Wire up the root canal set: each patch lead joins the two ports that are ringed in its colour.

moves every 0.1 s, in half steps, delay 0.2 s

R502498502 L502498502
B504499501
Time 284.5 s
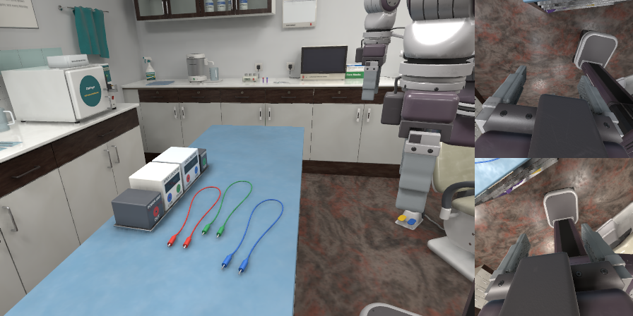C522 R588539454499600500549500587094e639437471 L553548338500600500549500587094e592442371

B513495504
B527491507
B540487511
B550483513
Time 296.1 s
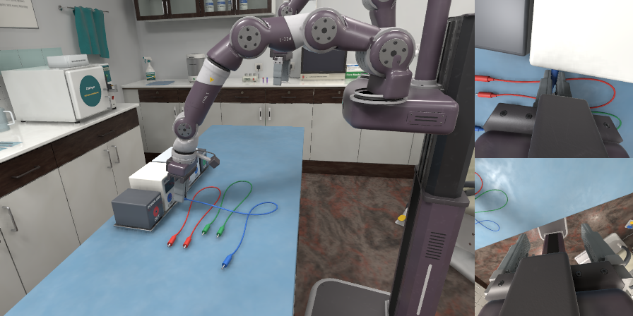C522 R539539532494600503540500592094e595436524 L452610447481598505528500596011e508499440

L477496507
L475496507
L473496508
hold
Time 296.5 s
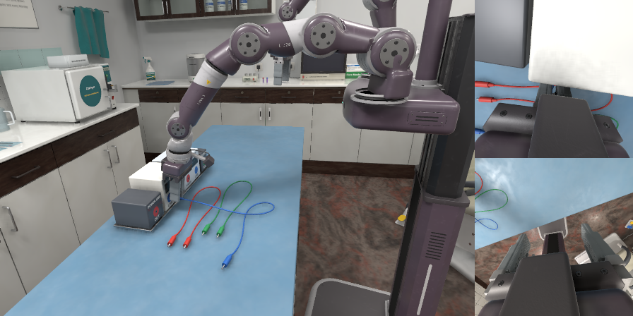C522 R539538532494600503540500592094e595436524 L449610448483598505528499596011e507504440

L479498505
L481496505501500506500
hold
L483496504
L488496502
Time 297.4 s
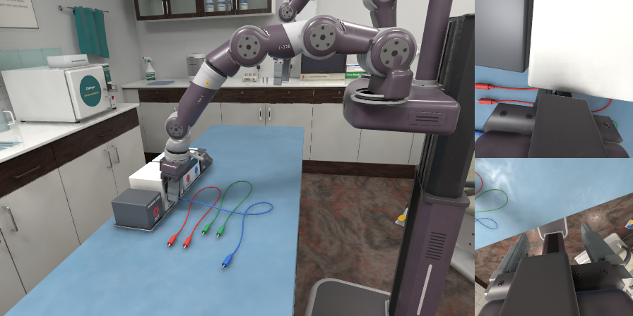C522 R539539532494600503540500592094e595436524 L448610448482598505528500596011e507503440

L502496500500500502520
hold
hold
hold
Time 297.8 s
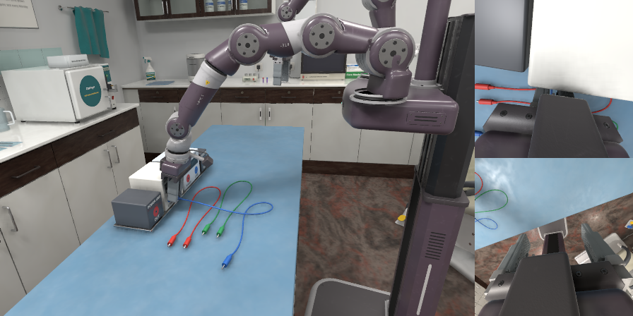C522 R538539532494600503540500592094e595436524 L448610448481598505528500596030e507502440

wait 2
R506498515 L510480499
R510498532 L517464496500498500500
R512498542 L519462495500492500500
R514500546 L521470493500484500500
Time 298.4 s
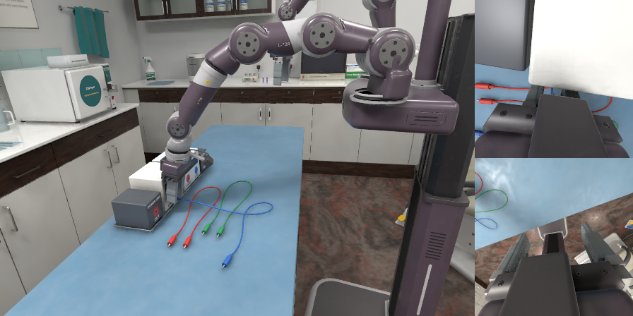C522 R539539533494600503540500592094e595436525 L449609448481598505528500596031e507501440

R511500540 L529474480500476500500
R508498529 L537476465500468500500
R506498515 L539484451500464500500
L540494443500462500500
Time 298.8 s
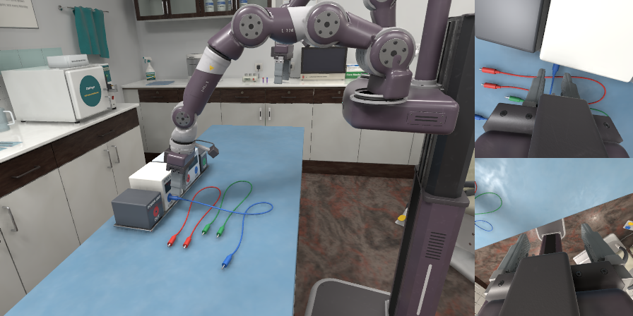C522 R541539542494600502540500592094e596436528 L453602445480598503517500598031e509492439

L539502439498462500500
L539504441498462498500
L539504441500460498500
L539502441500460500500
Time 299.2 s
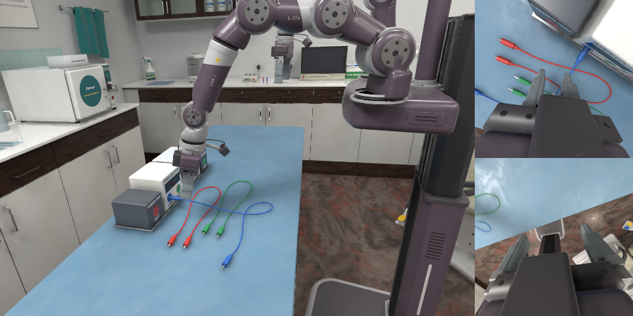C522 R541539544494600503540500592094e596436528 L461601432480598497487500599031e512485433

L541502439498462500500
L539500439498462500500
L539502441498462500500
L539502441498462500500
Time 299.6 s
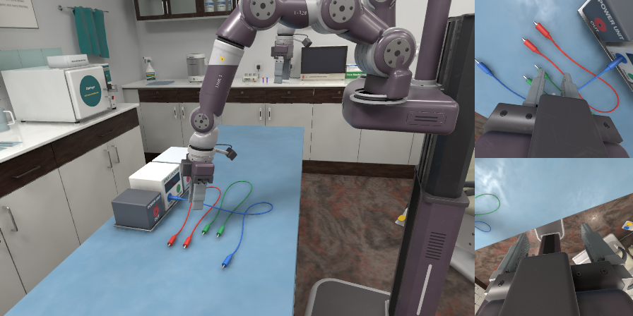C522 R541539544494600503540500592094e596436528 L469602420482598492460500592031e514483426

L539502441498462500500
L539502441498460502500
L539506441500460502500
L541508441500462500500e513508465
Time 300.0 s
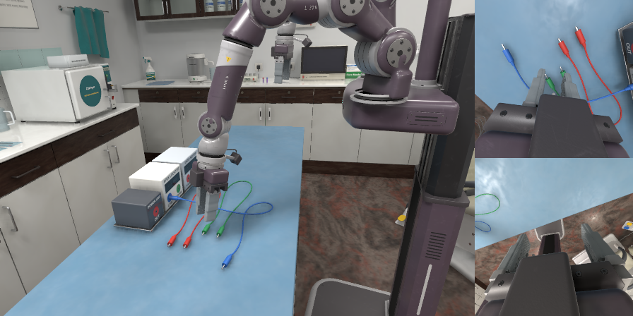C522 R541539544494600503540500592094e596436528 L476603409484598488439500579031e516483421

L538514443498462500500e507512467
Re500500502 L536520447498462500500e510520469
L533526454500464500500
L527526463500470500500
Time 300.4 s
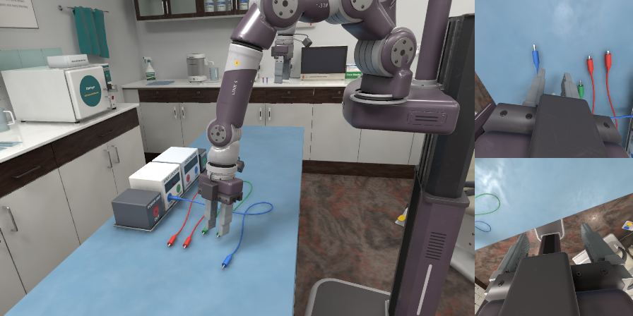C522 R541539544494600503540500592094e596436528 L484605396488598484419500559031e520485414

L517516478498482500500
hold
hold
hold
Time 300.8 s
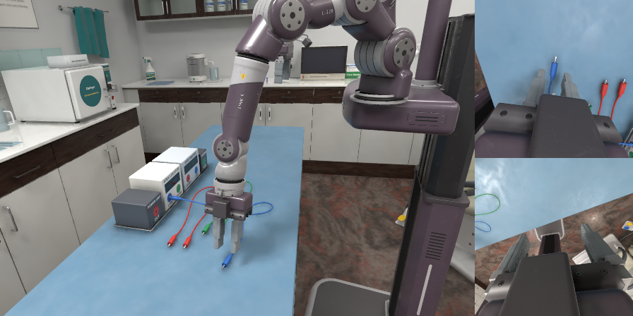C522 R541539544494600503540500592094e596436528 L489611388492598481409500541031e521490409

hold
hold
L502514500
L502528500
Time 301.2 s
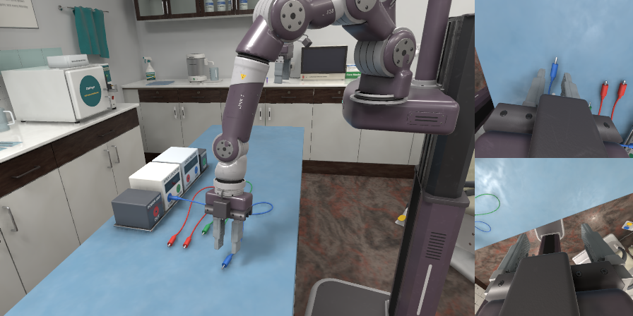C522 R541539544494600503540500592094e596436528 L489610388492598481409500541031e521490409

L502532502
L500528502
L502522500
L502514500
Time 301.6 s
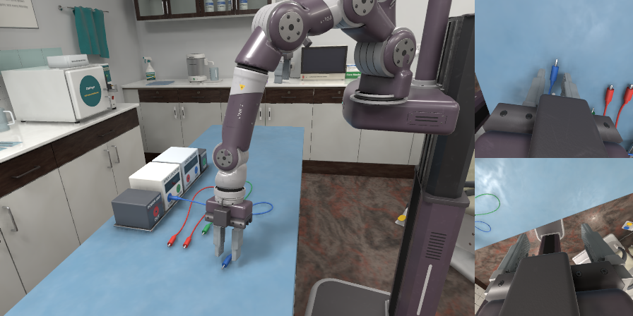C522 R541539544494600503540500592094e596436528 L489617388492598481409500541031e520496409

L504506501
hold
L502498500
L502498500500498502468
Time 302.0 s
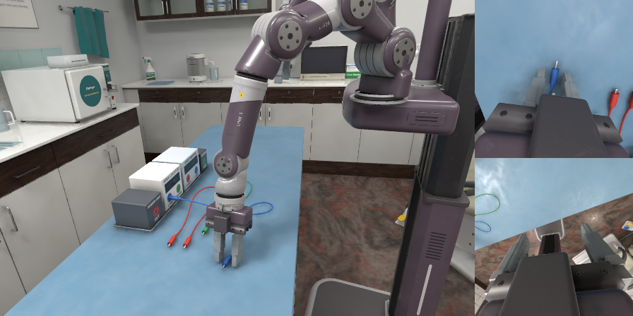C522 R541539544494600503540500592094e596436528 L489619388492598481409500541031e520499409

hold
L502498500500500500500
L502498502
hold
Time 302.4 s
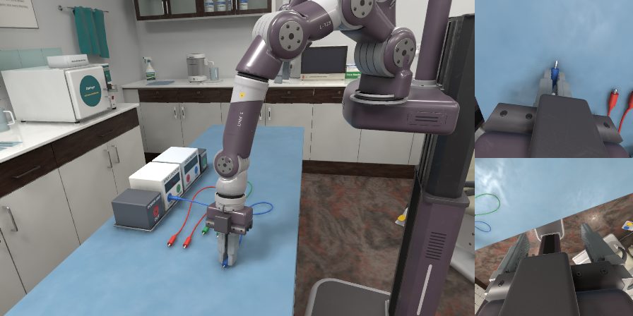C522 R541539544494600503540500592094e596436528 L489619388491598481408500540011e521499409

hold
hold
L502476502500508500500
L501452508500516500500
L501440524500522500500
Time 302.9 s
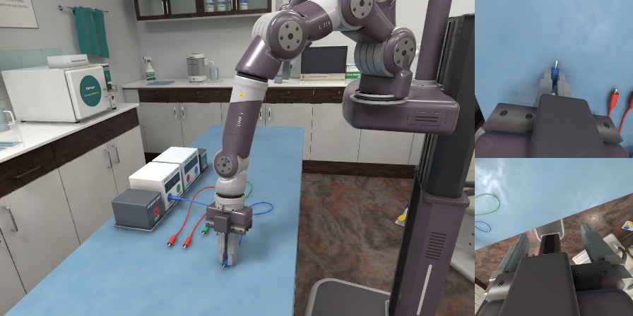C522 R541539544494600503540500592094e596436528 L489619388492598481409500541011e521497409

L498444546500528500500
L492460574500532500500
L489478595502534500500
L489490607502538498500
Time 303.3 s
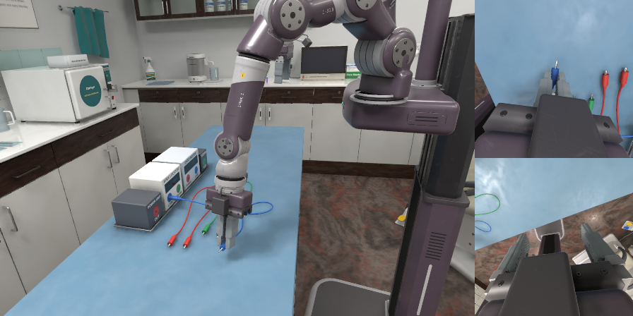C522 R541539544494600503540500592094e596436528 L488609393488598482416500554011e522488412

L488496611502540500500
L488498611500540500500
L488496611502538500500
L488496613502538500500
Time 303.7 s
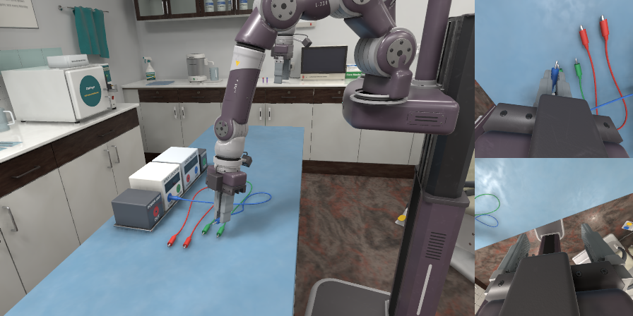C522 R541539544494600503540500592094e596436528 L484606417484598486435500576011e522485429

L488498615502540500500
L486498613502540500500
L488498613502540500500
L488496613502540500500
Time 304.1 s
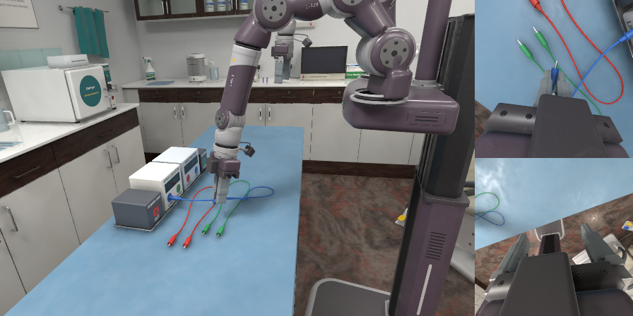C522 R541539544494600503540500592094e596436528 L482605437481598490456500590011e521485440

L490496614500540500500
L490498612500540500500
Re498502500 L488498611502538500500e485504566
L485500603502536500500
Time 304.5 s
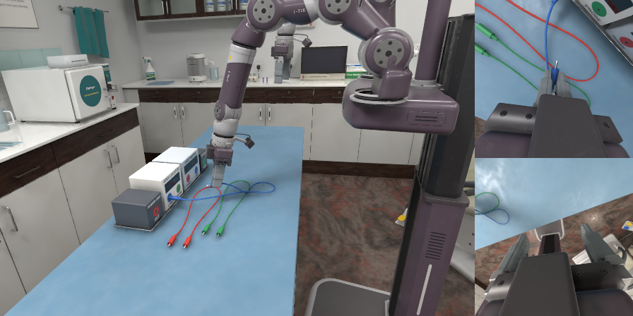C522 R541539544494600503540500592094e596436528 L479605460479598496483501599011e519485454

L485506593502534500500
L480514584502532500500
L475518575502528500500
L475518559502524500500
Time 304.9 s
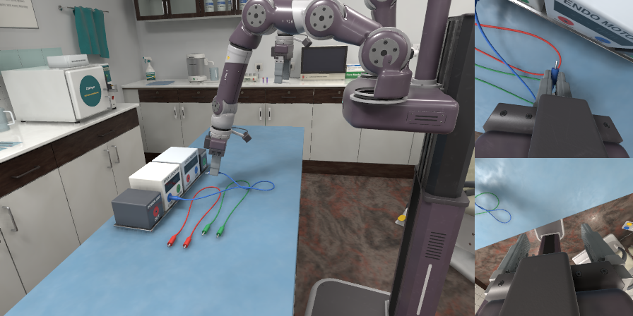C522 R541539544494600503540500592094e596436528 L475606484479598502512501599011e517489468

L478516543502518500500
L486510524502510500500
hold
hold
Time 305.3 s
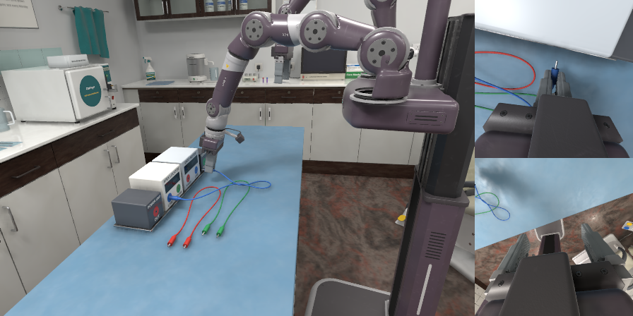C522 R541539544494600503540500592094e596436528 L471609495480598505526500597011e517495472

hold
hold
L492500499
L484500500500502500500
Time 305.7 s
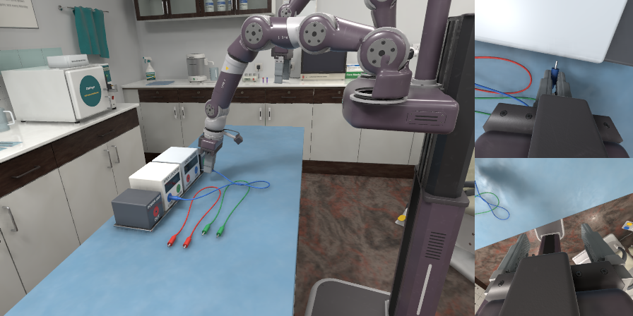C522 R541539544494600503540500592094e596436528 L470610496480598506528500596011e517496472

L484498502
L486498502
L485498504
L483498504
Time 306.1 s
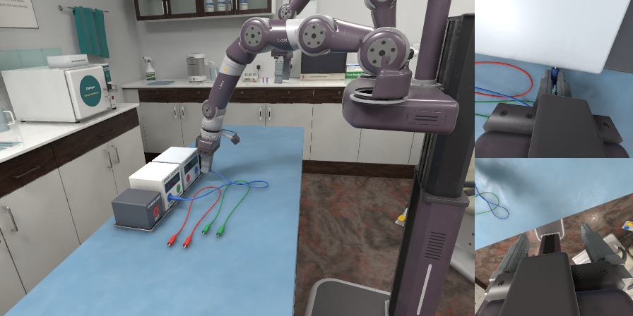C522 R541539544494600503540500592094e596436528 L467610496480598506528500596011e516498471

L481498505
L477496507
L477498507
L475498507
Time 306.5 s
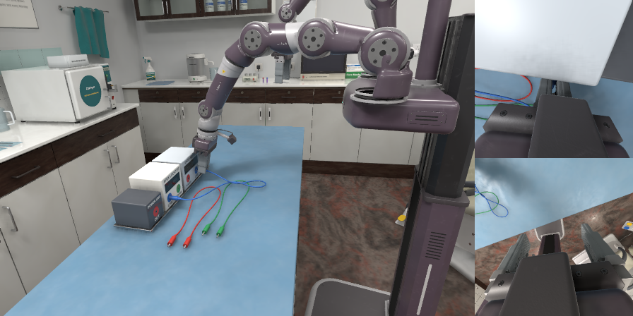C522 R541539544494600503540500592094e596436528 L464610497481598506528500596011e515501471

L475498507
hold
hold
L490498503
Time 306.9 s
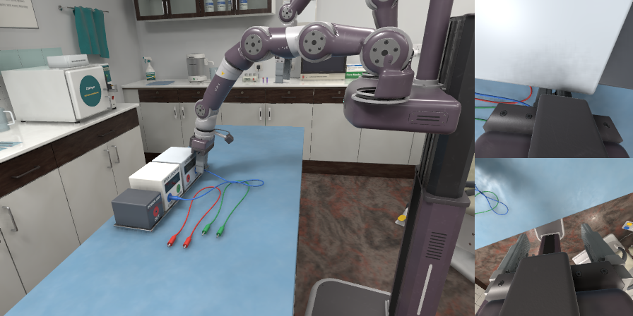C522 R542539544494600503540500592094e596437528 L463610497482598505528500596011e515503471

L496498501
L500498500
L502498500
L502496498
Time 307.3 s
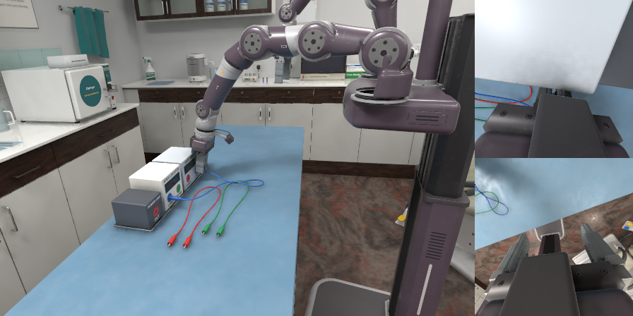C522 R541539544494600503540500592094e596437528 L463610497481598506528500596011e515502471

L502496498502500502521
hold
L504498499
hold
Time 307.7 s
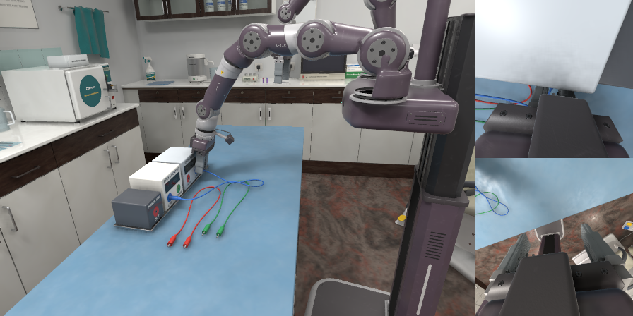C522 R541539544494600503540500592094e596436528 L463610497480598506528500596032e515501471

hold
hold
L507480497
L513464496500498500500
L517462494500492500500
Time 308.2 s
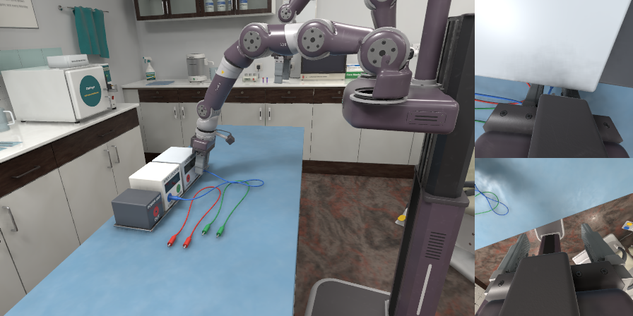C522 R541539544494600503540500592094e596436528 L463610497480598506528500596032e515501471

L521470491498486500500
L524472475498478500500
L526476459500472500500
L523486441500466500500
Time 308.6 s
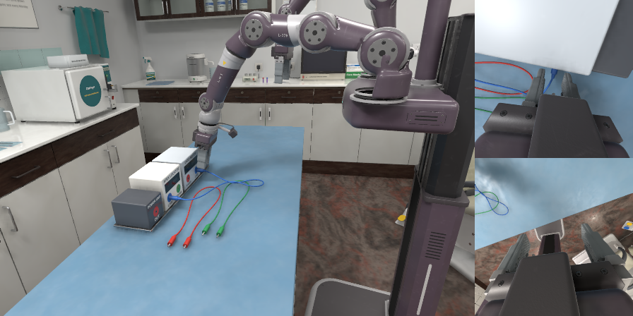C522 R541539544494600503540500592094e596436528 L466604496479598505523500597032e517493471

L518494430500462500500
L517500424500462498500
L515502423498462498500
L515502425498462500500
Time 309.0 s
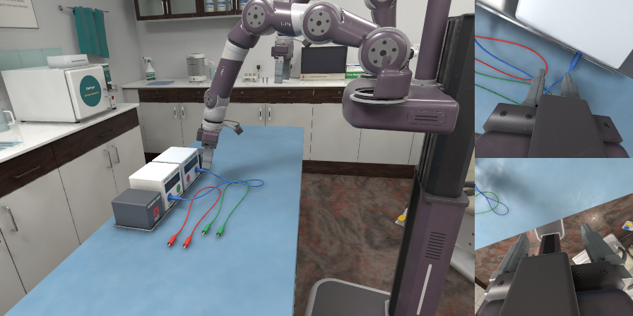C522 R541539544494600503540500592094e596436528 L470601483478598500496499600032e517485465

L517502426498462502500
L517502426500462500500
L517502426500460500500
L517502426498460500500
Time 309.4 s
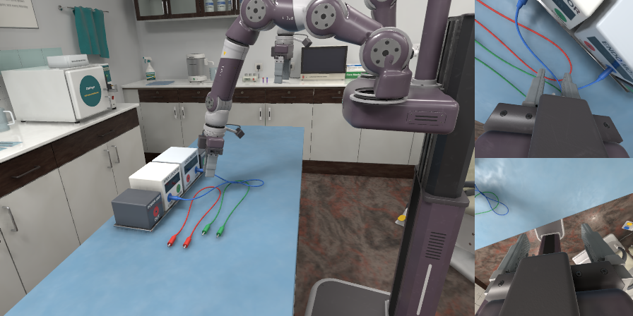C522 R541539544494600503540500592094e596436528 L473602469480598495473500596032e516483460

L517502426498462500500
L517502426500462500500
L517502426500462500500
L519502426498462500500
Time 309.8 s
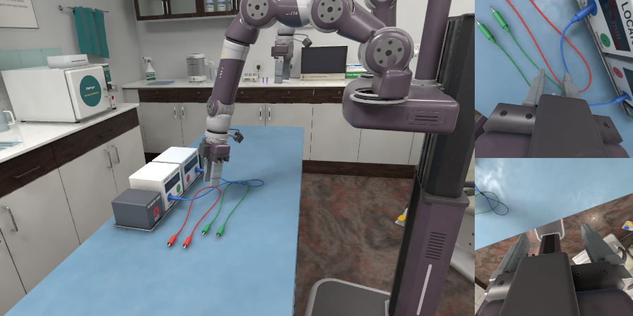C522 R541539544494600503540500592094e596436528 L476602453482598489447500585032e515482452

L519502426498462500500
L516504428498462500500
L518508428498462500500
L518514430500462500500
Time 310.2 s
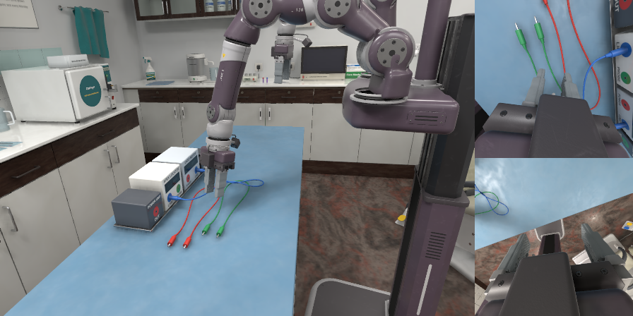C522 R541539544494600503540500592094e596436528 L479603438486598485426500567032e515482442

L515520434500464502500
L514524441498468500500
L513526453498472500500
L508516475500482500500
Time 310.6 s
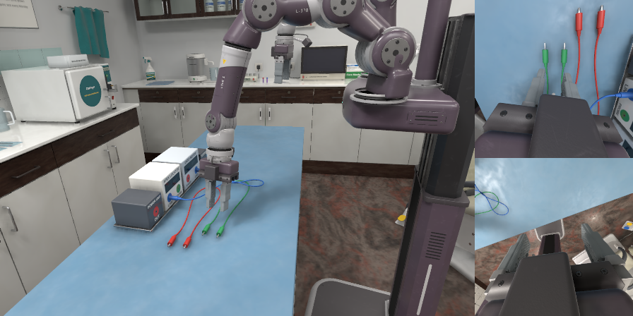C522 R541539544494600503540500592094e596436528 L482607423491598482410500544032e515485433

hold
L502498502
L504498503
hold
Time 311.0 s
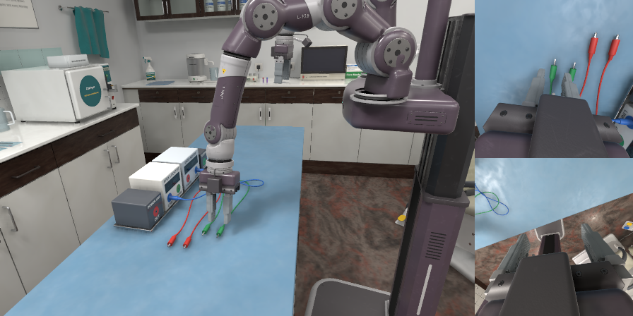C522 R541539544494600503540500592094e596436528 L483610416494598481405500531032e514489429

L502500500
L502514502498498502500
L503526505
Re498502500 L503530505500498500500e487528504
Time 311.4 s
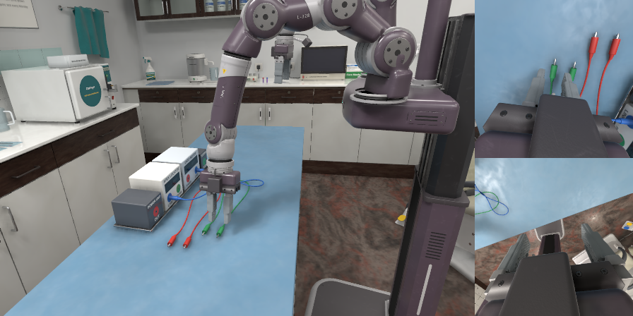C522 R541539544494600503540500592094e596436528 L483611417494598481405500531032e514489429

L504528503
L504524503
L502516500500500502500
L502506500
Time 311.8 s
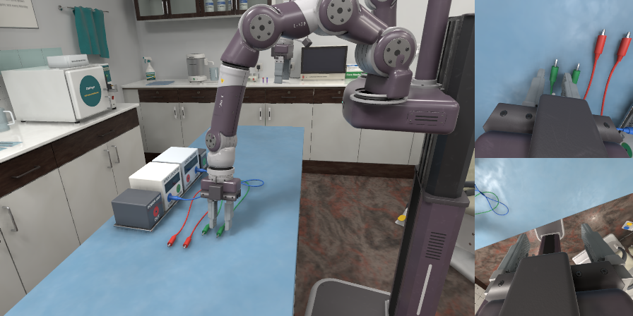C522 R541539544494600503540500592094e596437528 L484617417494598480405501530032e512495430

hold
hold
L502498500500500500468
hold
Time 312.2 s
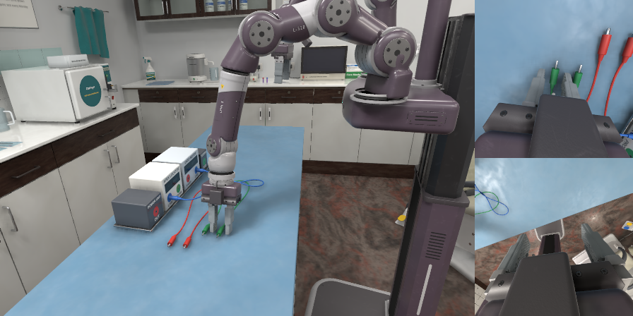C522 R541539544494600503540500592094e596437528 L484619417494598480405500530032e512497430

hold
hold
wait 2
L502480502500514500500
L499460504500530500500
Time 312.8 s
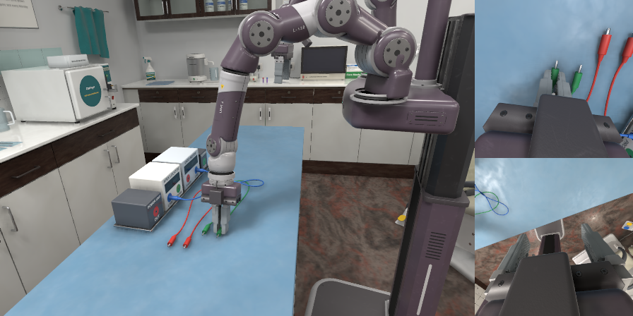C522 R541539544494600503540500592094e596437528 L484619417494598480405500530011e512497430

L497450510500538500500
L495454518500538500500
L490460527500538500500
L487468535500540500500
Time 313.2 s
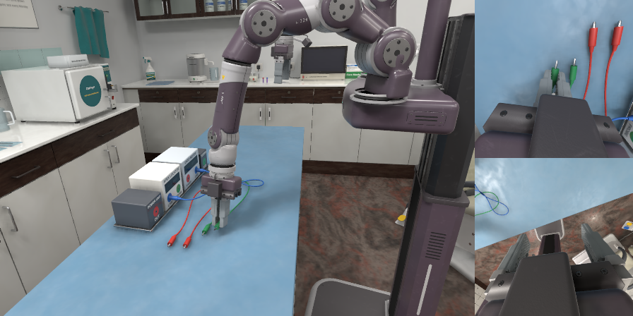C522 R541539544494600503540500592094e596437528 L483612419489598482413500549011e514489430

L484478542500540500500
L481488546500538500500
L481494548500538500500
L481494548500540500500
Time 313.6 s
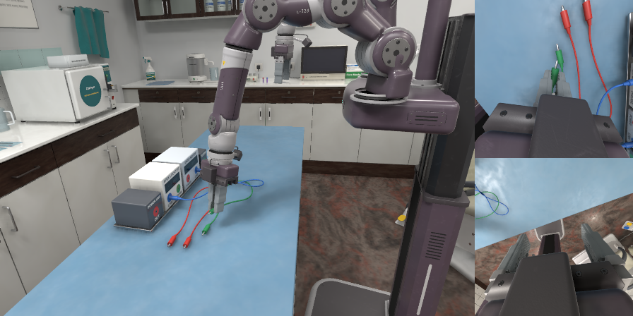C522 R541539544494600503540500592094e596437528 L479606426484598485430500572011e514484435

L481494548500540500500
L481496546502538500500
L481498548502538500500
L481498548500538500500
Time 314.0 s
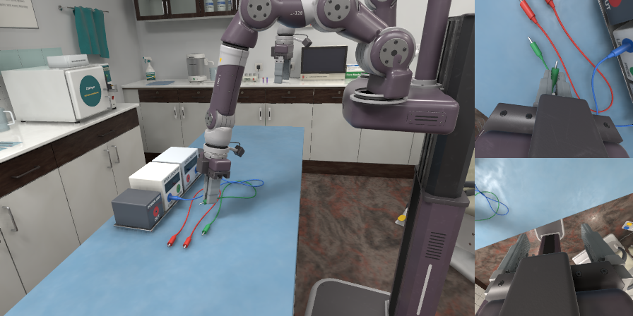C522 R541539544494600503540500592094e596437528 L475605435481598489451500587011e513484439

L481500548500540500500
L479502546500540500500
L477504545502540500500
L476506543502540500500
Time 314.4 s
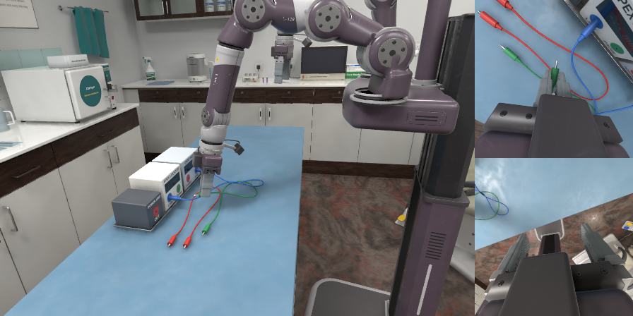C522 R541539544494600503540500592094e596437528 L471605445479598495477500597011e511484444

L474508541500540500500
L472510540500540500500
L475512537502538500500
L477512531502534500500
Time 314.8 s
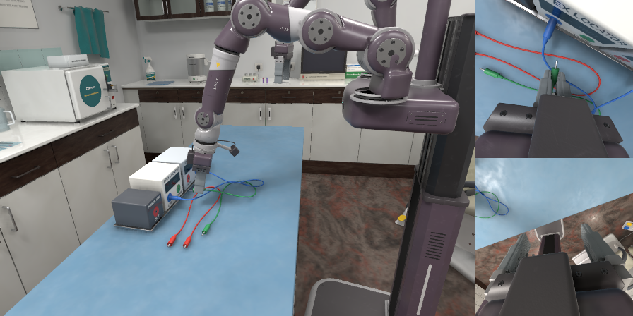C522 R541539544494600503540500592094e596436528 L465607454479598501505500600011e509488447

L485506520502522500500
hold
L502498500
hold
